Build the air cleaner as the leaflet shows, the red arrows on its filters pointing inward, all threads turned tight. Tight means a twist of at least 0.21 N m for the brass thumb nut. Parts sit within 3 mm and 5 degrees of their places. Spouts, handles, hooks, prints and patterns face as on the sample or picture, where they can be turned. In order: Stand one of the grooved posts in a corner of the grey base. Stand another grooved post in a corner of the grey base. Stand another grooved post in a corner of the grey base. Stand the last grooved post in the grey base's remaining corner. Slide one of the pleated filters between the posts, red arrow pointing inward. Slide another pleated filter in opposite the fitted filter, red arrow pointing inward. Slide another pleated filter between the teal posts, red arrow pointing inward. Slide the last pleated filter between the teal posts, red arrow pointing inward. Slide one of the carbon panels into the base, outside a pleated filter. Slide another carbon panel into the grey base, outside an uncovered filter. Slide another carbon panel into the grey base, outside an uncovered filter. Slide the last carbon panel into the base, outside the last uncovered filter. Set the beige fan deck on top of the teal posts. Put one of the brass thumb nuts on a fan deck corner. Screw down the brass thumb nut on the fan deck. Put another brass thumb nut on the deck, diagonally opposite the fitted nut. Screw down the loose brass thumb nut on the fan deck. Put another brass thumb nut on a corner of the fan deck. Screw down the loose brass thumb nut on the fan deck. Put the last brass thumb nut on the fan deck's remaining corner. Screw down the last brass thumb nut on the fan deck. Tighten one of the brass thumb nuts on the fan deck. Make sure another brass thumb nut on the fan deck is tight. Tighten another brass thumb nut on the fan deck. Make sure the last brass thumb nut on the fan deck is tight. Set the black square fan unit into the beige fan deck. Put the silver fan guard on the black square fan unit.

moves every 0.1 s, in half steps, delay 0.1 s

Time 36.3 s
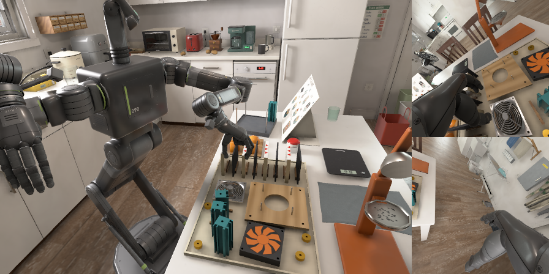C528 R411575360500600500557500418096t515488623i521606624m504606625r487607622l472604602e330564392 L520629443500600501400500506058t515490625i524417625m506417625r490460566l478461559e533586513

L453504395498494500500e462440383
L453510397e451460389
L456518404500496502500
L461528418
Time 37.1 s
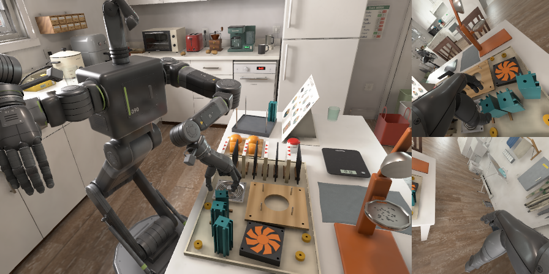C528 R411575360500600500557500418096t515488623i521606624m504606625r487607622l472604602e330564391 L506638414500600501400500502058t515490625i524417625m506417625r490460566l478461559e518582484

hold
hold
hold
hold
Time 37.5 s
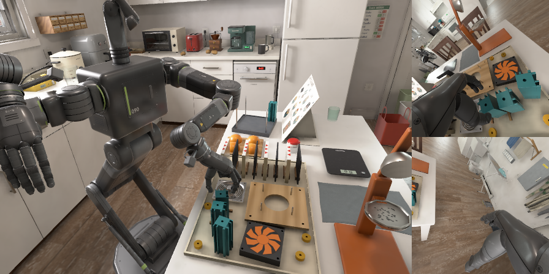C528 R411575360500600500557500418096t515488623i521606624m504606625r487607622l472604602e330564392 L506638414500600500400500502058t515490625i524417625m506417625r490460566l478461559e518582484

hold
L503500505
hold
L501500504
hold
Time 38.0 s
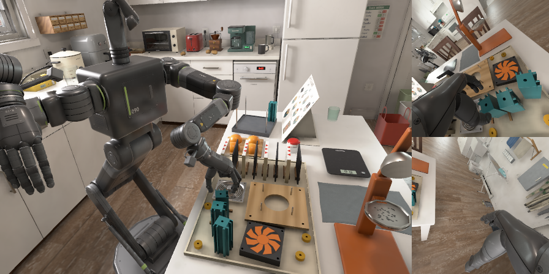C528 R411574360500600500557500418096t515488623i521606624m504606625r487607622l472604602e330564392 L507638414500600500400500502058t515490625i524417625m506417625r490460566l478461559e518582484

hold
hold
L499514504500502500500
L499530506
L499542506e496516501
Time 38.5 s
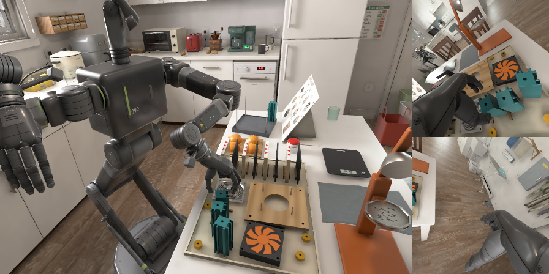C528 R411575360500600500557500418096t515488623i521606624m504606625r487607622l472604602e330564392 L506641415500600500400500503058t515490625i524417625m506417625r490460566l478461559e518584485

L502542502
L500534500
L500526502
L500514502
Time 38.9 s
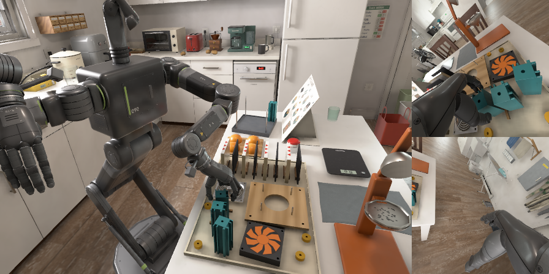C528 R411575360500600500557500418096t515488623i521606624m504606625r487607622l472604602e330564392 L506649415500600501400500503058t515490625i524417625m506417625r490460566l478461559e517587485

hold
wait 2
Lt500496500i500505500m500505500
hold
Lt500496500i500505500m500505500
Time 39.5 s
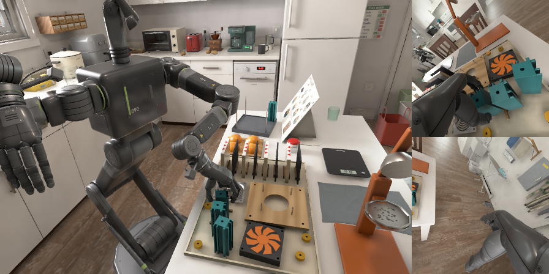C528 R411575360500600500557500418096t515488623i521606624m504606625r487607622l472604602e330564392 L506649415500600500400500503052t515488625i524421625m506421625r490460566l478461559e517588485

Lt500496500i500505500m500505500
Lt500496500i500505500m500505500
Lt500496500i500505500m500505500
Lt500496500i500505500m500505500
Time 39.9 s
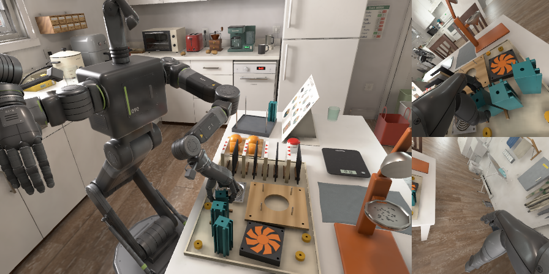C528 R411575360500600500557500418096t515488623i521606624m504606625r487607622l472604602e330564392 L506649415500600500400500503043t515484625i524426626m506426625r490460566l478461559e517588485

Lt500495500i500501500m500505500
Lt500500499m500505500
Lt500498499i500502499m500501499
Lt500491499i499507499m500502499r500500499l501500499
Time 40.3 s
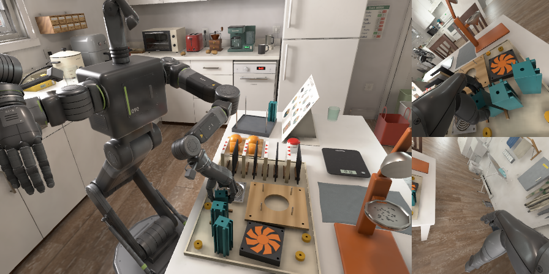C528 R411575360500600500557500418096t515488623i521606624m504606625r487607622l472604602e330564392 L506649415500600500400500503039t515483624i524427626m506431625r490460566l478461559e517588485

Lt501483497i499510498m500504498r500500497l501500497
Lt501479496i499511498m500507498
Lt502481496r500500497l501500497
L502484502t502484497i499512498r500500497l500500498
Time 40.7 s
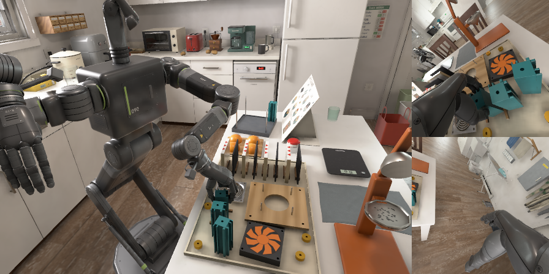C528 R411575360500600500557500418096t515488623i521606624m504606625r487607622l472604602e330564392 L506649415500600500400500503035t514480624i524427626m507433624r490460563l479461556e517588485

L502458502t502487498i499511498m499503499l500500498
L505430507t503487498r500500497l500500498
L509408514i499510498l500499498e519448508
L517408536500498500500t503484497i499511498r500499497l500499498e530420521
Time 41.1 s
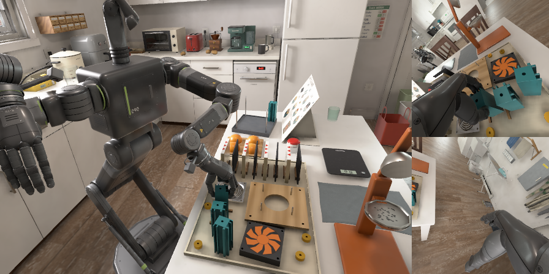C528 R411575360500600500557500418096t515488623i521606624m504606625r487607622l472604602e330564392 L507638416500600500400500503035t515480624i524428626m506433625r491460559l479460554e520582486

L529418564500494500500t503482496i498512497m500504498l500499498e542400542
L542440587500488500500t503480496i498513497m500505499r499499498e546404561
L548452599500484502500l500499499e541414573
L547460603502480502500r499499499l500499499e532412577
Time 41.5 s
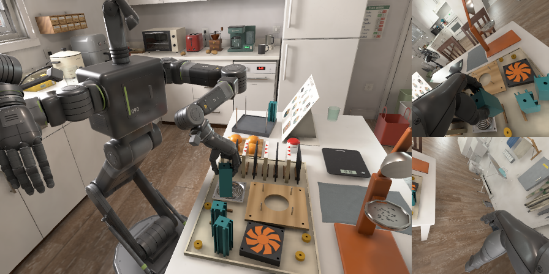C528 R411575360500600500557500418096t515488623i521606624m504606625r487607622l472604602e330565391 L514624431500600499400500496034t515480624i524428626m506433625r490459557l478459552e528563497

L549464603502476500500t502481496e520406576
L549468603502474500500e516422577
L548472605502474500500r500499499e519454588
L548472605502476500500e521474599
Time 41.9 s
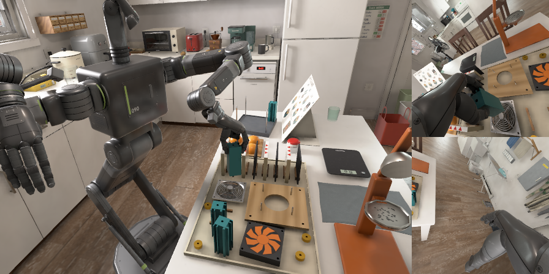C528 R411575360500600500557500418096t515488623i521606624m504606625r487607622l472604602e329564392 L523617452500600500402500479034t515480624i524428626m506433625r490458556l478458551e533548514

L550474605500476500500e511468599
L551476603500476500500e501460597
L550476605500474500500e498474600
L548478605502474500500e498494602
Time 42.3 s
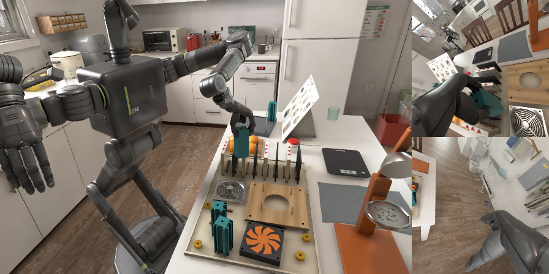C528 R411574360500600500557500418096t515488623i521606624m504606625r487607622l472604602e330564392 L532613470500600499406500465034t515480624i524428626m506433625r490457556l478458551e534542535

L548480605502474500500e494502603
L549482603502476500500e488506602
L551482603502476500500e482510600
L550484605500476500500
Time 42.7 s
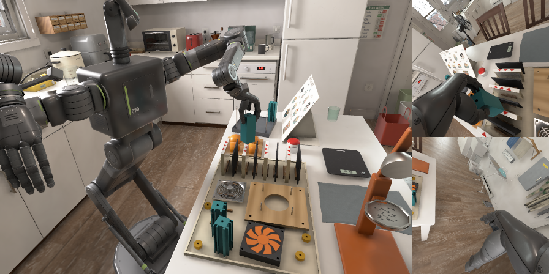C528 R411574360500600500557500418096t515488623i521606624m504606625r487607622l472604602e329564392 L542609491500600500414500449034t515480624i524428626m506433625r490457556l478458551e532544557

L549484603500476500500
L549482603500474500500
L551482603502474500500
L551482603502476500500e463530576
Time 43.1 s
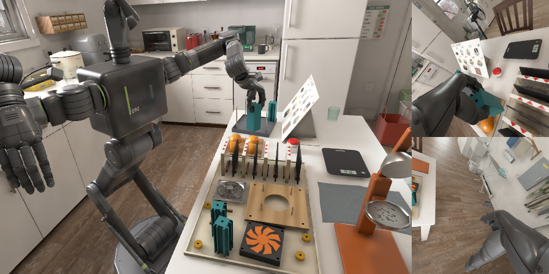C528 R411574360500600500557500418096t515488623i521606624m504606625r487607622l472604602e329564392 L552606513500600499424499434034t515480624i524428626m506433625r490457556l478458551e525550576

L551482603502476500500e460526571
L549482603500474500500
L549484601500474498500
L551484603500476498500
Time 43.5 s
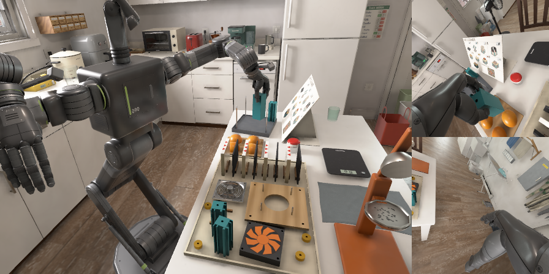C528 R411574360500600500557500418096t515488623i521606624m504606625r487607622l472604602e330564392 L561603534499600499437499422034t515480624i524428626m506433625r490457556l478458551e517556589

L551484603502476500500
L549486601502476500500
L549488601502480498500
L546496596500484498500
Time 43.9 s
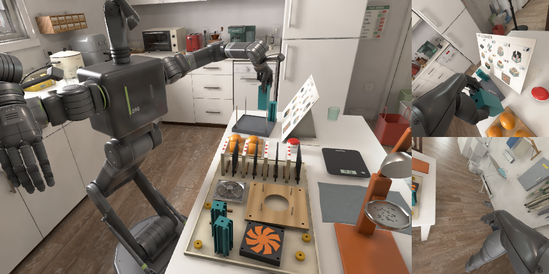C528 R411574360500600500557500418096t515488623i521606624m504606625r487607622l472604602e330564392 L571600555499600499451499413034t515480624i524428626m506433625r490457556l478458551e512562596

L542508587500490500500
L533520563502494500500
L520530531
L508528508
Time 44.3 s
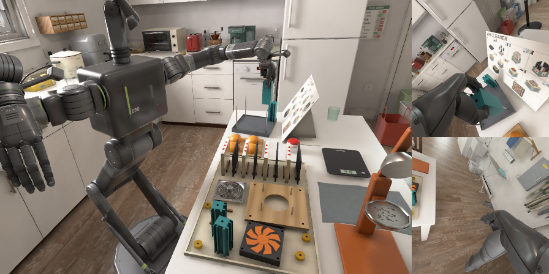C528 R411574361500600500557500418096t515488623i521606624m504606625r487607622l472604602e330564392 L579602572499600499457499410034t515480624i524428626m506433625r490457556l478458551e509566599

hold
L501502496
hold
hold
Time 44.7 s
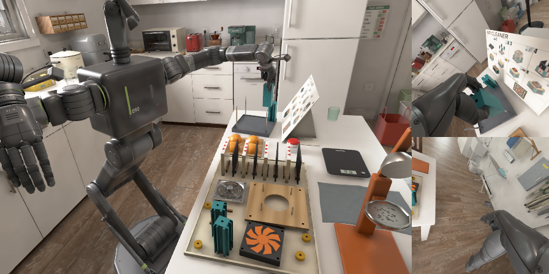C528 R411574360500600500557500418096t515488623i521606624m504606625r487607622l472604602e330564392 L579605572499600500457500410034t515480624i524428626m506433625r490457556l478458551e508566599

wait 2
L501498494
L502498492
hold
Lt503481496
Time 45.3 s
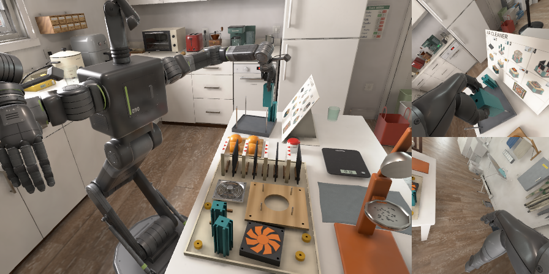C528 R411574360500600500557500418096t515488623i521606624m504606625r487607622l472604602e330564392 L579605571499600500457500410034t515480624i524428626m506433625r490457556l478458551e509566599

hold
hold
L498508498502498500500
L497516497504498501500
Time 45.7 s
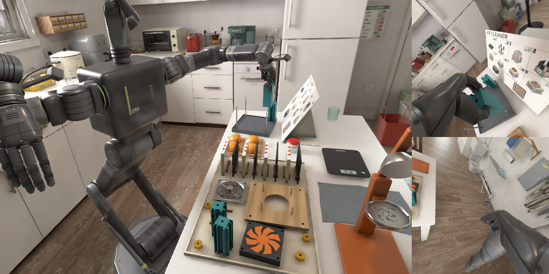C528 R411574360500600500557500418096t515488623i521606624m504606625r487607622l472604602e330564392 L579606571499600500457500410034t515480624i524428626m506433625r490457556l478458551e509566599

L497518497
L500514498502500502500
L500508498
hold
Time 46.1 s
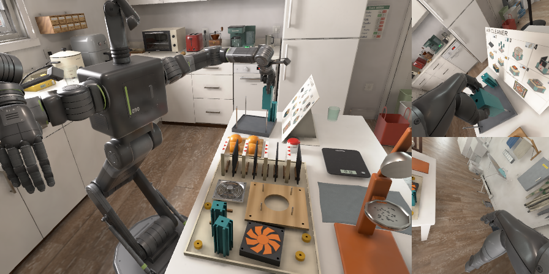C528 R411574360500600500557500418096t515488623i521606624m504606625r487607622l472604602e330564392 L579609571498600502458501409034t515480624i524428626m506433625r490457556l478458551e509566599

hold
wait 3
L502500500502502500500
L502504500
L502508498
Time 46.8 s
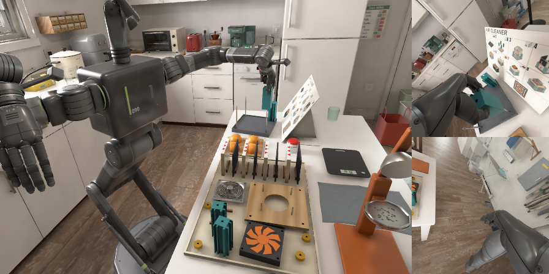C528 R411574360500600500557500418096t515488623i521606624m504606625r487607622l472604602e330564392 L578610572498600502457501410034t515480624i524428626m506433625r490457556l478458551e509566599

L500510498
L500510498
L500510498
L502508498
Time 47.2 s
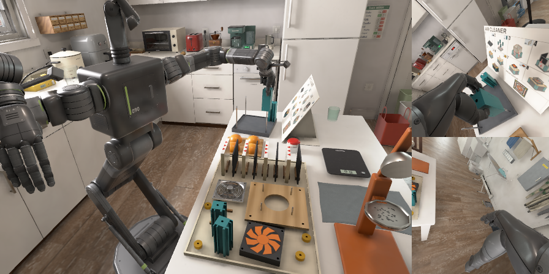C528 R411574360500600500557500418096t515488623i521606624m504606625r487607622l472604602e330564392 L578612572498600502457501410034t515480624i524428626m506433625r490457556l478458551e509567599

hold
hold
hold
L501512496
L500530498
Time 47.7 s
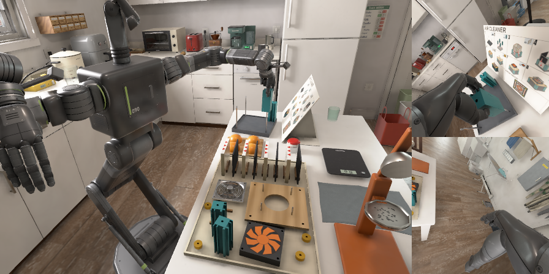C528 R411574360500600500557500418096t515488623i521606624m504606625r487607622l472604602e330564392 L579614572498600502457501410034t515480624i524428626m506433625r490457556l478458551e509567599

L500548498
L500556500
L500566498
L500570498
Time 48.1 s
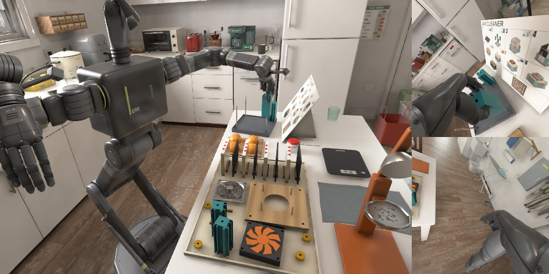C528 R411574360500600500557500418096t515488623i521606624m504606625r487607622l472604602e330564392 L578623572498600502457501410034t515480624i524428626m506433625r490457556l478458551e509568599

L500572498
L500570500
L502558500
L500546500
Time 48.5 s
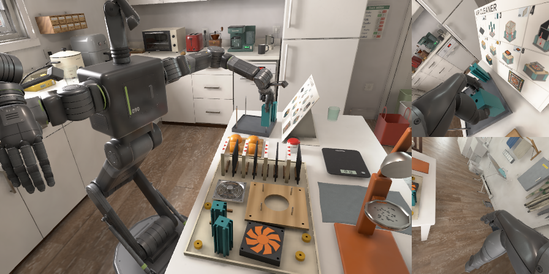C528 R411574360500600500557500418096t515488623i521606624m504606625r487607622l472604602e330564392 L578638572498600503457501410034t516480624i524428626m506434625r490457556l478458551e511568597

L500528500
L500516500
L500510500
L500510498
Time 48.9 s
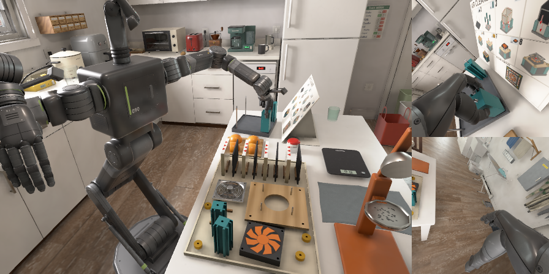C528 R411574360500600500557500418096t515488623i521606624m504606625r487607622l472604602e330564392 L578644572498600502457501410034t516480624i523428626m506434625r490457556l478458551e512568596

L500510498
L501508496
L503504495
L504500493t501481496i499514497m499504499
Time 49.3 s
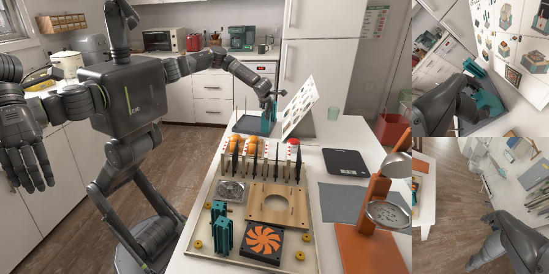C528 R411574360500600500557500418096t515488623i521606624m504606625r487607622l472604602e330564392 L578646572498600502457501410034t516480624i523428626m506434625r490457556l478458551e513568595

hold
hold
L501498496
hold
hold
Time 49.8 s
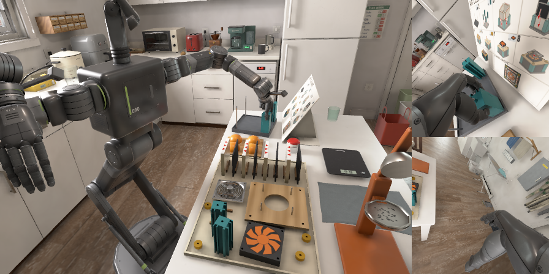C528 R411574361500600500557500418096t515488623i521606624m504606625r487607622l472604602e330564392 L579646571498600503457501410037t515481624i524426626m506432625r490457556l478458551e513568595

Lt501491498i500507498m500502499
Lt500501500i500501500m500501500
Li500499500m500499500
Lt500502500i500499500m500498500
Lt500502500i500498500m500498500
Lt500503500i500498500m500497500
Lt500507500i500493500m500487500r500500503l500501503
Lt500508500i500489499m500482499r500501504
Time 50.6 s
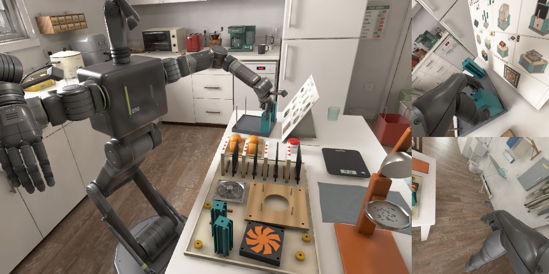C528 R411574360500600500557500418096t515488623i521606624m504606625r487607622l472604602e330564392 L579646571498600502457501410042t515484624i524423626m506429625r490457556l478458551e513568595

Lt500505500i500493499m500489499r500502507l501502506
Li500498500m500497500
Li500502500r500500503l500500503
Lr500500502l500500502
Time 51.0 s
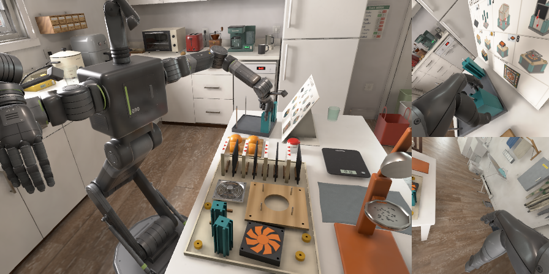C528 R411574360500600500557500418096t515488623i521606624m504606625r487607622l472604602e330564392 L579646571498600502457501410059t515490624i524416625m506416625r490459563l479461557e513568595

Lr500500502
hold
Lr500500502l501500501
hold
L502484498
L502460498
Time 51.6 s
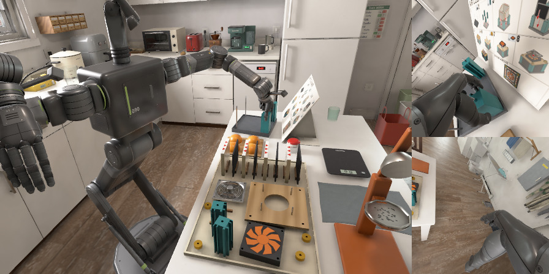C528 R411574360500600500557500418096t515488623i521606624m504606625r487607622l472604602e330564392 L579645571498600502457501410058t515490624i524417625m506416625r490459566l479461559e513568595

L500430498
L499406496
L490406473500504500500
L477430436500508500500
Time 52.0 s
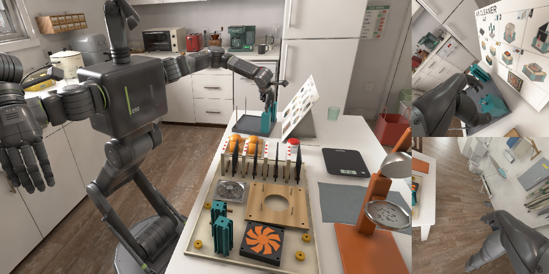C528 R411574361500600500557500418096t515488623i521606624m504606625r487607622l472604602e330564392 L578629569498600502456501410058t515490624i524417625m506416625r490459566l479461559e510568598

L465460406500512502500
L461480391502518502500
L459494389502524502500
L459500389500528500500
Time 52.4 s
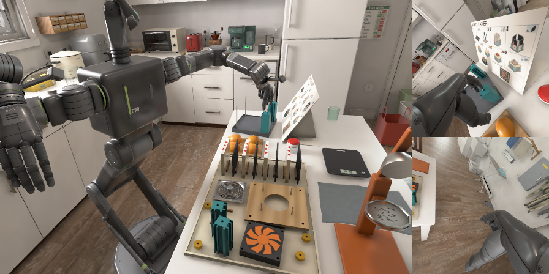C528 R411574360500600500557500418096t515488623i521606624m504606625r487607622l472604602e330564392 L570623549498600503446502416058t515490624i524417625m506416625r490459566l479461559e516565592

L457502390498530502500
L457502390498530502500
L459502390500530502500e542480442
L459504390500530500500e543480434
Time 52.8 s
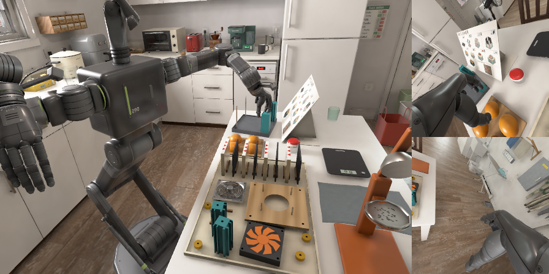C528 R411574360500600500557500418096t515488623i521606624m504606625r487607622l472604602e330564392 L560624524499600503427501431058t515490624i524417625m506416625r490459566l479461559e524562583

L459504389500532500500e543482428
L459506390498532502500e538484420
L459504390498532502500
L460502393498530502500
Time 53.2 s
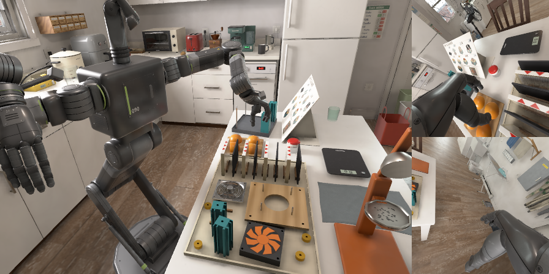C528 R411574360500600500557500418096t515488623i521606624m504606625r487607622l472604602e330564392 L552625505499600503415501447058t515490624i524417625m506416625r490459566l479461559e532559566

L458502392500530502500
L459502390500530502500e524490403
L459504390498532500500e518490401
L458504392498532500500e511492406
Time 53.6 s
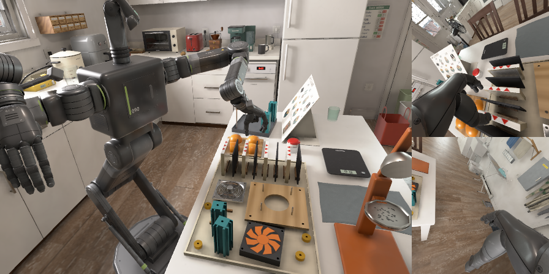C528 R411574360500600500557500418096t515488623i521606624m504606625r487607622l472604602e330564392 L544625482499600503406500466058t515490624i524417625m506416625r490459566l479461559e537557547

L458504392498530500500e505498403
L458502392498530502500
L458502392498530502500
L460504395498530500500
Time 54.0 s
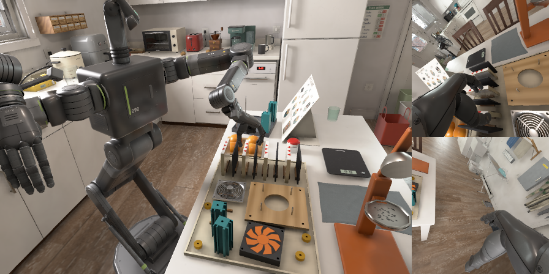C528 R411575360500600500557500418096t515488623i521606624m504606625r487607622l472604602e330564392 L534626457500600502401500489058t515490624i524417625m506416625r490459566l479461559e537557527

L458504392498532500500e483500408
L460504395498532500500e480498416
L460500393498532500500e475502417
L458502392498530502500e471508418
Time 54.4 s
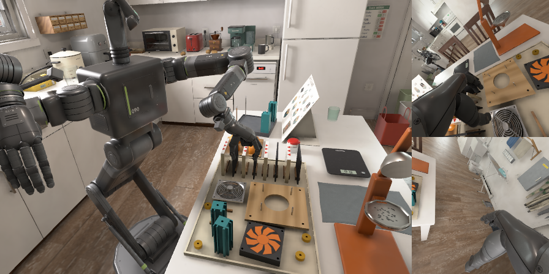C528 R411574360500600500557500418096t515488623i521606624m504606625r487607622l472604602e330564392 L526627438500600502400500509058t515490624i524417625m506416625r490459566l479461559e533558509

L458502394498530502500e468510421
L458502394498532500500e463506424
L458504394498532500500
L460502395498530500500
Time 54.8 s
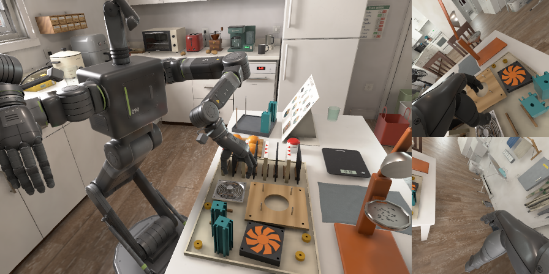C528 R411574360500600500557500418096t515488623i521606624m504606625r487607622l472604602e330564392 L517628416500600501405500531058t515490624i524417625m506416625r490459566l479461559e526559493

L460508395498526500500
L458508392498524500500e446544429
L461516399496518499500e443568432
L466526413498512500500e441584444
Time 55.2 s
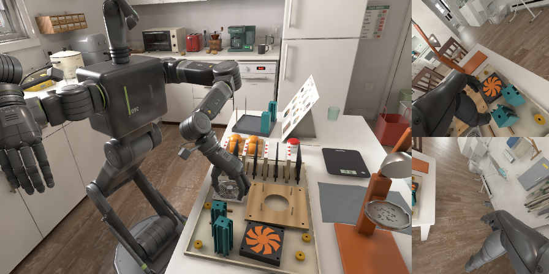C528 R411575360500600500557500418096t515488623i521606624m504606625r487607622l472604602e330564392 L509630394500600501411500546058t515490624i524417625m506416625r490459566l479461559e515568479

L477534438498506500500e446576455
L489538467e464560478
L500532492
L504516501
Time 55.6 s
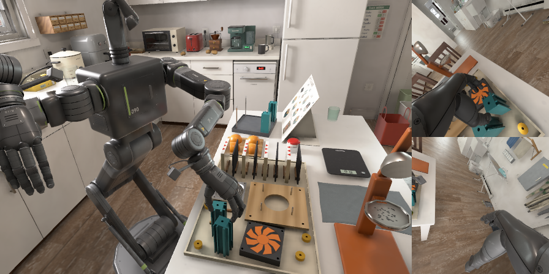C528 R411574360500600500557500418096t515488623i521606624m504606625r487607622l472604602e330564391 L505637385501600501413500549058t515490624i524417625m506416625r490459566l479461559e508580473

hold
hold
hold
hold
L499498504
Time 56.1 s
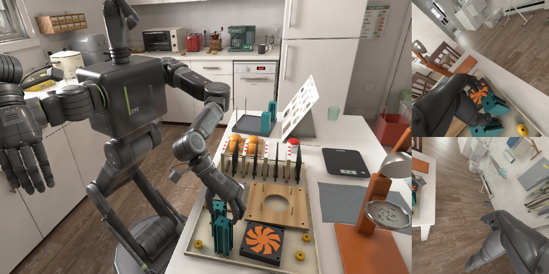C528 R411575360500600500557500418096t515488623i521606624m504606625r487607622l472604602e330564392 L505638385501600500413501548058t515490624i524417625m506416625r490459566l479461559e508580473

L501498506
L501498506
hold
hold
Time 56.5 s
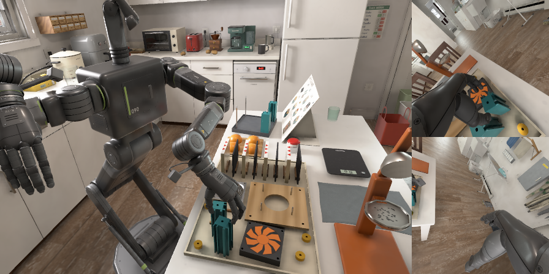C528 R411575360500600500557500418096t515488623i521606624m504606625r487607622l472604602e330564392 L505638386501600500413501548058t515490624i524417625m506416625r490459566l479461559e508580474

hold
L503514503500498502500
L507532504e494528501
L507544506e490542500
L503542503e487538501
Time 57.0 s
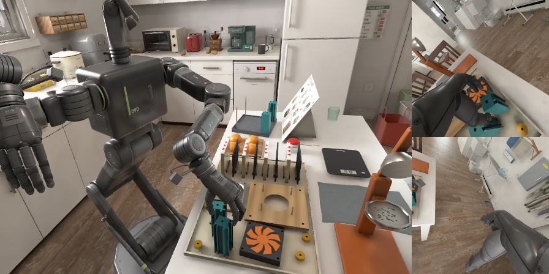C528 R411575360500600500557500418096t515488623i521606624m504606625r487607622l472604602e330564392 L506642386500600500412500548058t515490624i524417625m506416625r490459566l479461559e507585474

L502536502
L500526502
L500514502
hold
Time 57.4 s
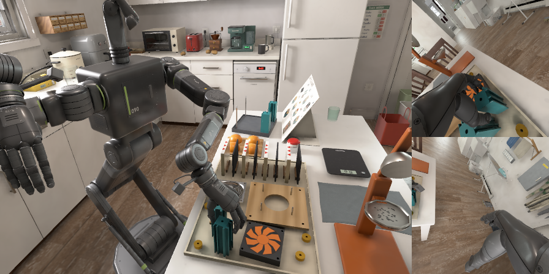C528 R411575360500600500557500418096t515488623i521606624m504606625r487607622l472604602e330564392 L506649386500600500412500548058t515490624i524417625m506416625r490459566l479461559e506589474

hold
hold
Lt500495500i500505500m500505500
hold
Lt500495500i500505500m500505500
